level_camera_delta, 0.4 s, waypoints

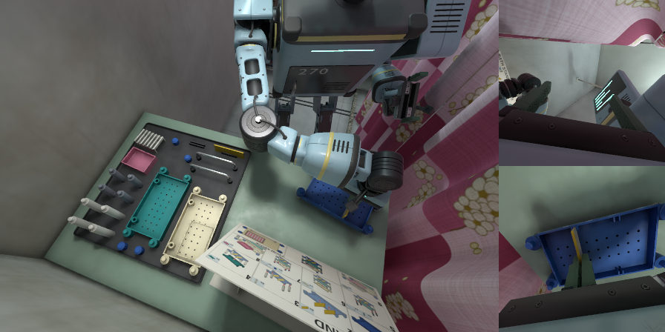R 291 697 232, -1 100 -1, -83 0 55, 3. L 463 518 479, -25 -80 -54, 10 -58 81, 110. Base. Camera 741, -3 89 46, 100 3 0

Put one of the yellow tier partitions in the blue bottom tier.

R500509500500501500498 B500500500
